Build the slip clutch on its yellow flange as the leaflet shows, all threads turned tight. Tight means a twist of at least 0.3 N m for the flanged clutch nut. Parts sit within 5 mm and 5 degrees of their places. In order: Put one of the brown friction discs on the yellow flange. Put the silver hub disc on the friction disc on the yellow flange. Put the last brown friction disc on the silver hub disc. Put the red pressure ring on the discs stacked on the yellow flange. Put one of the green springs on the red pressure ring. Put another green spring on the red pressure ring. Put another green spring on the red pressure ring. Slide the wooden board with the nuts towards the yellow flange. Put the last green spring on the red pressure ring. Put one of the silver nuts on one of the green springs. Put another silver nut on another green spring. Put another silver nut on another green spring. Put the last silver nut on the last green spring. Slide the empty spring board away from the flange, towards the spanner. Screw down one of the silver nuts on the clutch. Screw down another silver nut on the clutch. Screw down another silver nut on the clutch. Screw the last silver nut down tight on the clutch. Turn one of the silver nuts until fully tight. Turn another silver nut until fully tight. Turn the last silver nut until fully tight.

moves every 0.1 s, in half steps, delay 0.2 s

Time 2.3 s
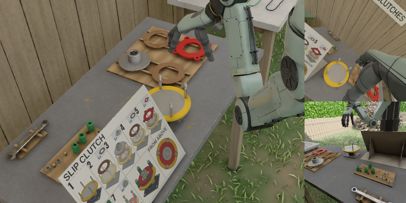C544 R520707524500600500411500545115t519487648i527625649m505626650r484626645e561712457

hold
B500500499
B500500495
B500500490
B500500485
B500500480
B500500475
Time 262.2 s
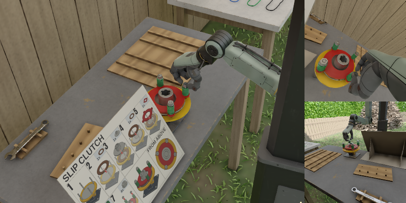C544 R516749531500600500426500567012t522535629i523578631m508552589r487549579e608705461

R498500502500442500500
R500502500500440500500
R498500500500438500500
R498500500498434500500t500501500i500498500
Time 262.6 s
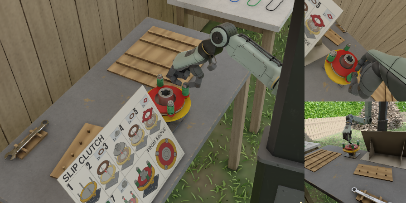C544 R516749531500600500404500529012t522535629i523578631m508552589r487549579e604705464

R498500500498426498500t500504500i501495500
R498500498500422498500
R498500498500416498500t500504500i501495500
R498500498498410498500t499498500i500495500
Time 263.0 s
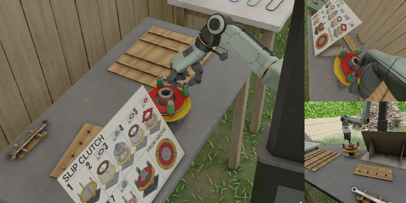C544 R515750530500600500402500478010t522536629i524576631m508552589r487549579e596704475

R498498498498408498500t500498499i500499499
R498500496500424498500t500504497i500495497m500500499r500500499
R500500498500446498500i501496497m500500497r500500497
R502498498500478498500t500506498i501495498m500500496r500500496
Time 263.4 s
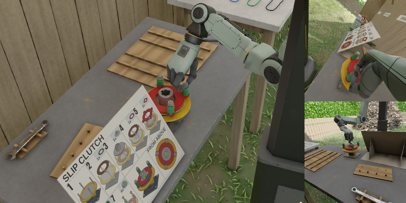C544 R515749530499600500437500422007t522536629i524572631m508552589r487549579e584698490

R502498500500512498500t500506498i501494498m500500496
R504500500500550498500t500507498i501493497m500500496r500500497
R502500502500580500500t501508497i501492496m500500496r500501497
R504500502500592500500t502509497i502491496m500500496r500501497
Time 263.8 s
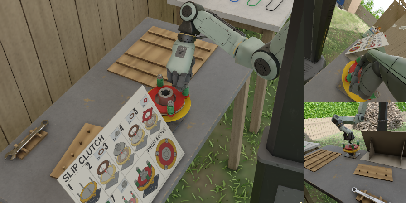C544 R515749530500600500453500412006t522537629i524572631m508552586r487549576e580696494

R504500502500590500500t502510496r500501497
R504500502500586502500i502490495m500501498
R504500500500582502500t503510495i502489494
R504500498502574500500t503511495i502488494m500501499r500501499
